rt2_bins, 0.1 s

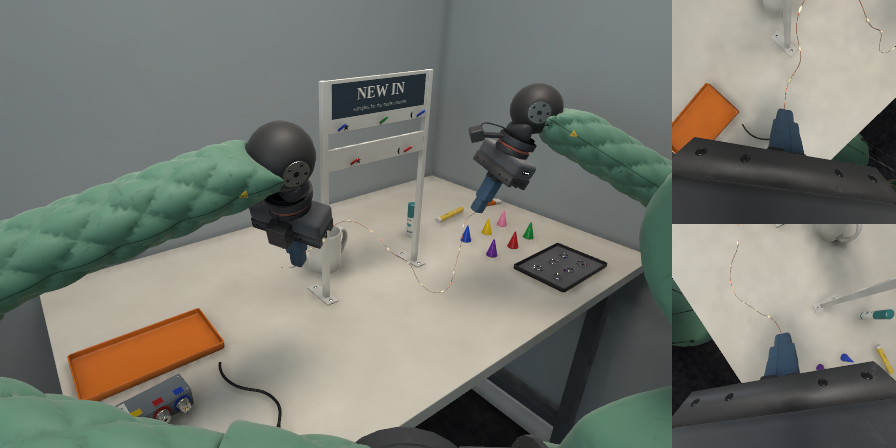R 715 48 205, 4 35 -93, 90 39 19, 0. L 494 383 205, 39 -2 -92, -35 -93 -12, 0. Camera -135 290 570, 90 5 -43, 5 -100 0

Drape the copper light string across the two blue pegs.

0 137 117 141 129 124 128 255 124 133 141 132 128 118 255
